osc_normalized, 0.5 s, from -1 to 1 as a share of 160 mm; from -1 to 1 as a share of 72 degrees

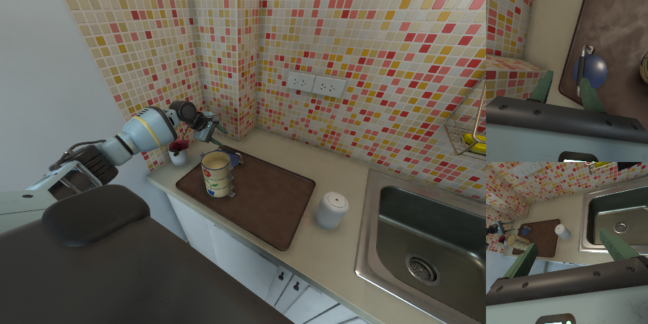R 362 -269 1271, 73 36 -58, 28 -93 -24, 110. L 632 456 964, 59 -27 -76, -80 -6 -60, 48. Base. Head 32 42. Camera 145 45 1392, 63 40 -67, 53 -85 0

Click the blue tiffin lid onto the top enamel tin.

[0.000, 0.000, 0.000, 0.000, 0.000, 0.000, -1.00, -0.017, -0.027, -0.225, -0.102, 0.058, 0.023, 0.12, 0.000, 0.000, 0.000, 0.000, 0.000]
